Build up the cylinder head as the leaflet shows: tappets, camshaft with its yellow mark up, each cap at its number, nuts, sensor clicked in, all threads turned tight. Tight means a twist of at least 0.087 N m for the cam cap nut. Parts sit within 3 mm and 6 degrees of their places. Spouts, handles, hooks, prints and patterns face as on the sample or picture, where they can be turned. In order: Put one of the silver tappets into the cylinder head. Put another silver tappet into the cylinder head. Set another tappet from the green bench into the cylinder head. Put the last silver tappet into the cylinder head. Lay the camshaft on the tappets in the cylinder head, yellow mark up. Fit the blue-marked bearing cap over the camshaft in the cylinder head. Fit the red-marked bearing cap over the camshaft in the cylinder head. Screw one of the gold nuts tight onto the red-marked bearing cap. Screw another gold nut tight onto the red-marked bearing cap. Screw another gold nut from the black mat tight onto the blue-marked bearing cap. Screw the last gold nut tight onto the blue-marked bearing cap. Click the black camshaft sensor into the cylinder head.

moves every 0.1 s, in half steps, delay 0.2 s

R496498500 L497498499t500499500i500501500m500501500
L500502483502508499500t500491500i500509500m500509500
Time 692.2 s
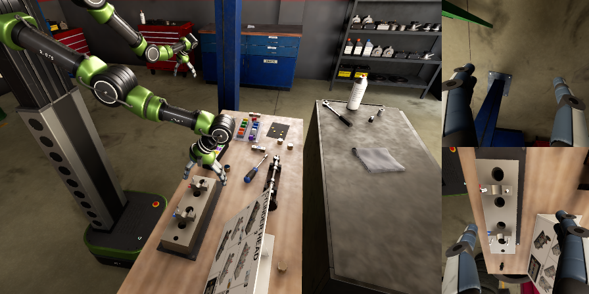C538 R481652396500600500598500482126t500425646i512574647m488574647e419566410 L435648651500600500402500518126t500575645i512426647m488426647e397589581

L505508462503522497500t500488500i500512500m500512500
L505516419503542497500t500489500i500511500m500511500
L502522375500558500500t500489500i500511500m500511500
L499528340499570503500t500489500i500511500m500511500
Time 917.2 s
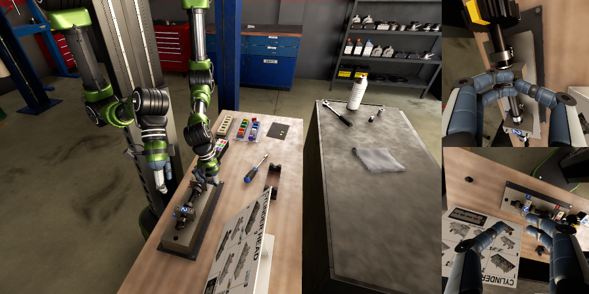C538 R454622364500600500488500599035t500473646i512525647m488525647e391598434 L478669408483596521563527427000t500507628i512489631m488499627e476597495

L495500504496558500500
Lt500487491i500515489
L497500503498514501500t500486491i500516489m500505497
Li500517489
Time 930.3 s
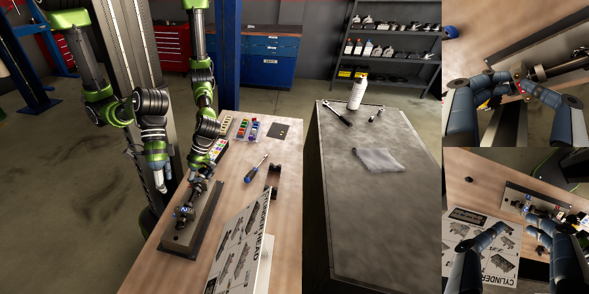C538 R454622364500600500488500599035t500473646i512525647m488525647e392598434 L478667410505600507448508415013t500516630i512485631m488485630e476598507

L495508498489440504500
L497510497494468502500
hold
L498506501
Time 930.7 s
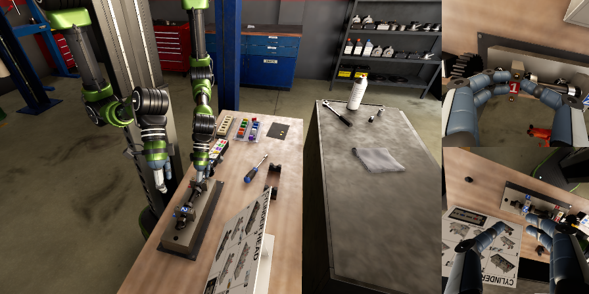C538 R454622364500600500488500599035t500473646i512525647m488525647e392598434 L478668410500600501485500401013t500516630i512485631m488485630e475598512

hold
hold
hold
L499500503500502500500t500496500i500504500m500504500
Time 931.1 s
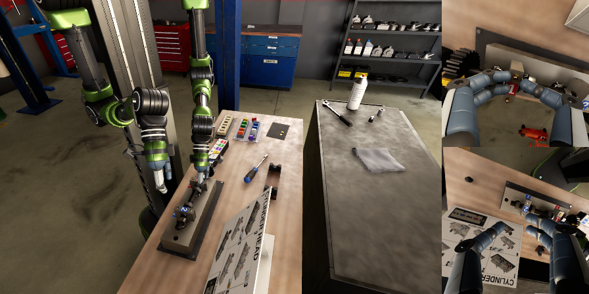C538 R454622364500600500488500599035t500473646i512525647m488525647e392598434 L478669409500600500489500401013t500516630i512485631m488485630e475598512

L499500503500504500500t500495500i500505500m500505500
Lt500495500i500505500
L501498502500504500500t500495500i500505500m500505500
L501498502500504500500t500495500i500505500m500505500
L499498503500508500500t500497500i500500499m500505500
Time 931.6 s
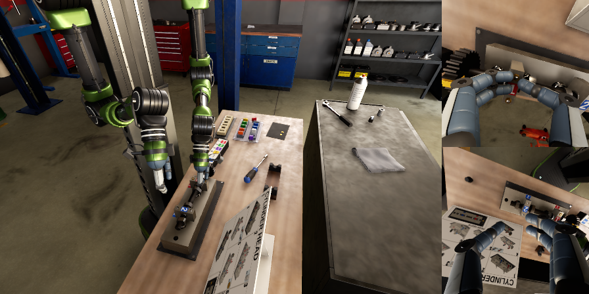C538 R454622364500600500488500599035t500473646i512525647m488525647e392598434 L478669410500600500487500401004t500511630i512489631m488490630e475598512

L499500503502528499500t500499499i500501499m500500499
L501500504506552498500t500493495i500507496m500504497
L502500506512584493500t500486488i500513492m500509493
L502500506517610489500t500481484i500517489m500513491
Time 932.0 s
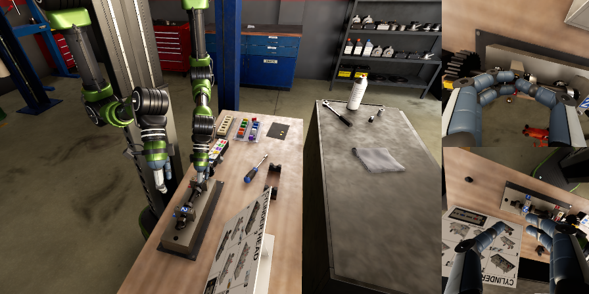C538 R454622364500600500488500599035t500473646i512525647m488525647e392598434 L478669410500600501479501402000t500508630i512489631m488493630e475598511

L502500506521630483500m500510493
L502498506521638477500i500518489m500507496
L505498507517642476500i500519489
L507498506511642479500t500482486i500519488
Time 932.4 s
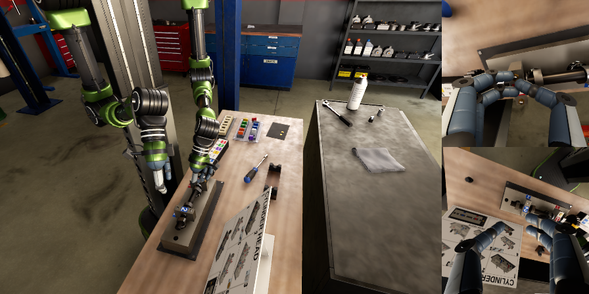C538 R454622364500600500488500599035t500473646i512525647m488525647e392598434 L478669410512599508423515437000t500507628i512489631m488500626e476598502

L508498505505642485500
L508498503503642490500
L510498503501642497500
L511498500502642499500t500483487i500520486m500506496
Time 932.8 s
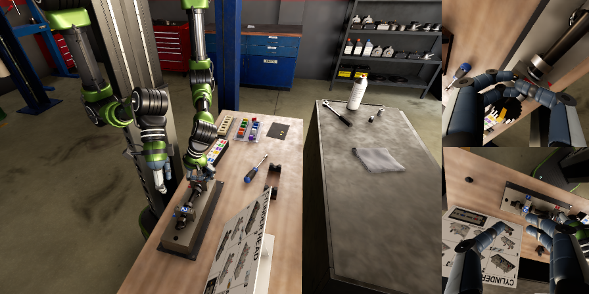C538 R454622364500600500488500599035t500473646i512525647m488525647e392598434 L479669411525597499403525499000t500507628i512488632m488501626e476597496

L510498498503640501500
L509498496502640499500
L507498495502640499500
L506498493500642500500
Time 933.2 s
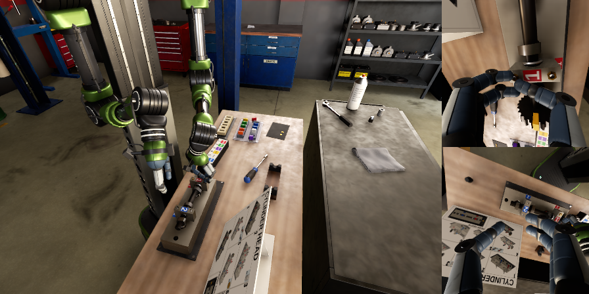C538 R454622364500600500488500599035t500473646i512525647m488525647e392598434 L480669411519597482430526567000t500507628i512488632m488501626e476597494

L503498492502642499500
L503498490502642499500
L501498491501642497500
L498498490501642497500
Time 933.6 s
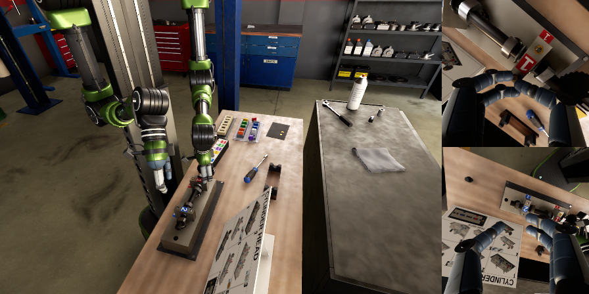C538 R455622365500600500488500599035t500473646i512525647m488525647e392598434 L481670409498596474506526596000t500507628i512488632m488501626e476597492

L496498491499642498500
L495498491499642498500t500483488i500521485
L491498493499642498500
L490498495499642496500
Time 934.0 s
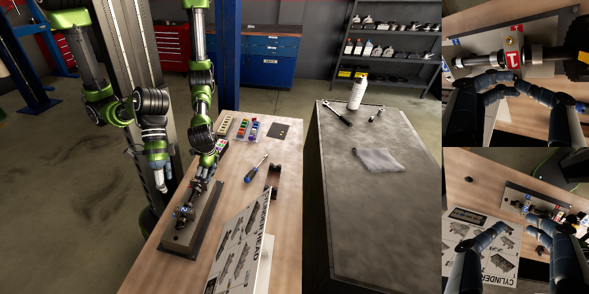C538 R455622364500600500488500599035t500473646i512525647m488525647e392598434 L480670408481596481564527572000t500507628i512488632m488501626e476597492

L490498497499642496500
L489498498499642498500
L487498501499642498500
L488498502497642499500
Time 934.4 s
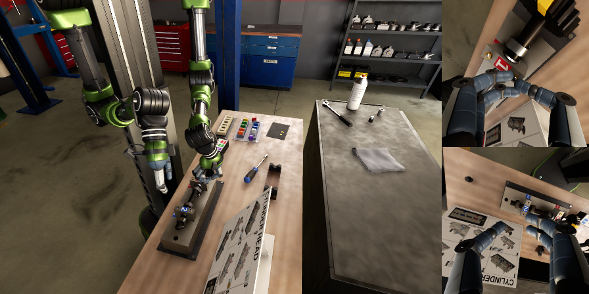C538 R455622364500600500488500599035t500473646i512525647m488525647e392598434 L480670408473596499596527507000t500507628i512488632m488501626e476597493

L489498504497642499500
L490498506497638499500
L492498507497620499500
L494498507497594499500
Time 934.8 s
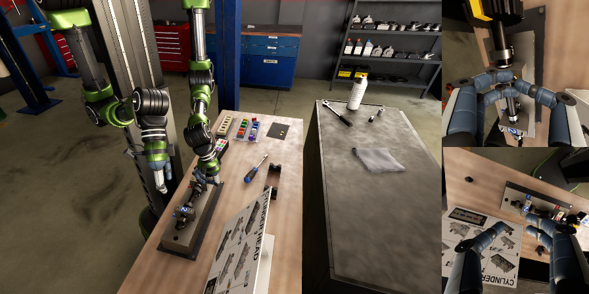C538 R454622364500600500488500599035t500473646i512525647m488525647e391598434 L478670408481596520567527431000t500507628i512489632m488501626e476597495

L496498506497560499500t500483489i500521484
hold
hold
Li500522483m500506496
